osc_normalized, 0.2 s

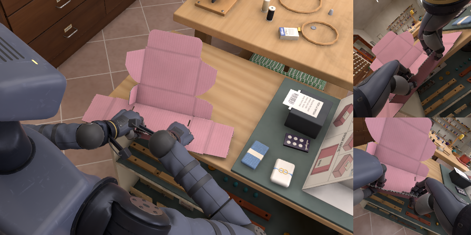R 460 -64 842, 6 17 -98, 100 -1 6, 5, tips 15 47 117, 21 66 124, 4 69 123, -13 76 122, -28 78 109. L 440 40 844, 33 -5 -94, -93 13 -33, 0, tips 16 -42 123, 21 -55 126, 3 -50 124, -12 -45 120, -28 -49 110. Base. Camera -100 -395 1800, 54 30 -78, 52 -86 3

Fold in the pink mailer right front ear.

[-0.003, 0.020, 0.005, -0.001, 0.013, 0.005, 1.00, 0.001, 0.027, -0.007, -0.003, -0.041, -0.013, 0.006, -0.045, -0.010, 0.000, -0.032, 0.000, 0.000, -0.036, 0.000, 0.000, 0.000, 0.000, 0.000, 0.000, 0.000, 1.00, -0.009, 0.001, -0.001, 0.001, 0.008, -0.006, 0.000, 0.000, 0.000, 0.000, 0.000, 0.000, 0.000, 0.000, 0.000, 0.000, 0.000, 0.000]
